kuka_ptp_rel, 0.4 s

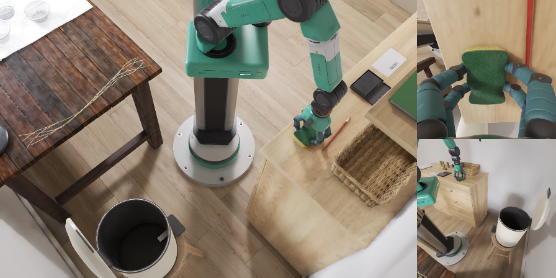R joints -50 38 116 0 26 8, 340 329 902, 0 0 -100, 74 67 0, 44, tips 18 -31 146, 18 29 145, -18 29 145, -18 -30 145. Torso joints 837. Camera 955 10 2080, -44 -2 -90, -4 100 0

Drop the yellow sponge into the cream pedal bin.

PTP_REL {A1 -0.02, A2 -3.32, A3 -0.39, A4 0.03, A5 3.68, A6 -0.01}
GRIP(23.2)
SET_thumb({thumb_x 0.0, thumb_y 0.3, thumb_z 1.0})
SET_index({index_x 0.0, index_y 2.1, index_z 1.9})
SET_middle({middle_x 0.0, middle_y 1.9, middle_z 2.0})
SET_ring({ring_x 0.0, ring_y -2.1, ring_z 2.1})
